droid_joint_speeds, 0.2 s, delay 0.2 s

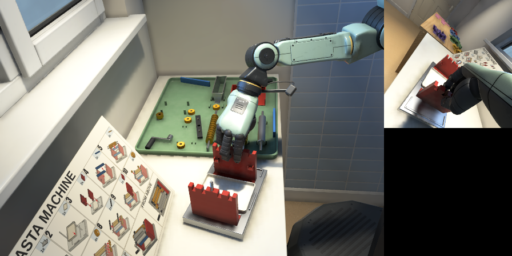R joints -67 -1 95 27 -61 -58, 186 476 109, 14 13 -98, -44 90 6, 9, tips 19 39 149, 33 65 150, 7 68 150, -14 51 68. Torso joints 839. Base. Camera -371 912 720, 70 -40 -59, -56 -82 -11

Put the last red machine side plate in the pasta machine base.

[0.00, 0.00, 0.00, 0.00, -0.01, 0.00, 0.89, 0.003, -0.017, 0.002, 0.006, 0.013, -0.003, 0.001, 0.014, 0.002, 0.000, 0.000, 0.000, 0.000, 0.000, 0.000, 0.00]
